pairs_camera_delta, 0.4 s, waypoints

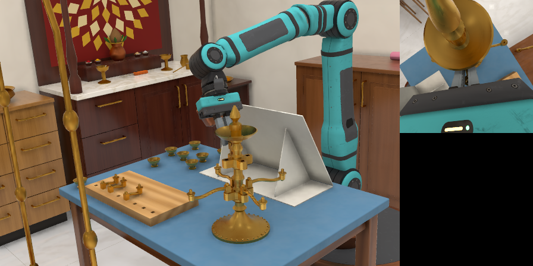R 74 19 1315, 24 96 -17, -93 17 -32, 8. Base. Camera 642, -7 -95 -29

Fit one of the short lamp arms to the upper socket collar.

position x=+0 y=+6 z=+3 rotation rx=+0.5 ry=+0.0 rz=+0.0 grip=-8 | base forward=+0 left=+0 turn_left=+0.0
